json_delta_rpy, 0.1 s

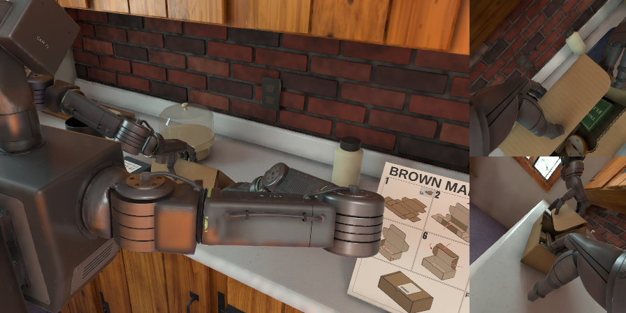R 456 -172 976, 9 25 -96, 28 92 27, 81, tips 12 -7 104, 17 86 105, 3 87 105, -11 86 102, -23 85 87. L 497 -6 1047, 28 -8 -96, -92 27 -29, 55, tips 13 -4 104, 17 -71 105, 4 -72 106, -10 -67 102, -23 -69 91. Base. Camera -331 -542 1589, 81 38 -46, 42 -91 0

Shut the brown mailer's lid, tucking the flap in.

{"right": {"grip": 0.82}, "left": {"position": {"x": -2.6, "y": 0.5, "z": -7.3}, "rotation": {"roll": -0.4, "pitch": -1.2, "yaw": 0.0}, "grip": 0.66}}
